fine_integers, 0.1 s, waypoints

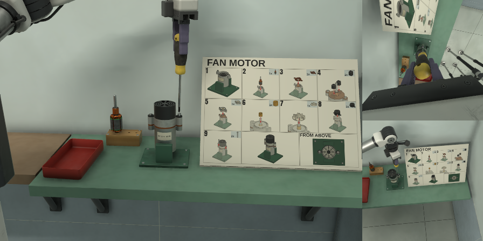R 697 -366 307, 0 1 -100, -92 -39 -1, 33. Camera -285 -422 472, 94 5 -34, 6 -100 0
69699,-36600,30702,-26098,17333,40,3269

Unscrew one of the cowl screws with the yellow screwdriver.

69514,-36646,30710,-17861,25758,0,2356
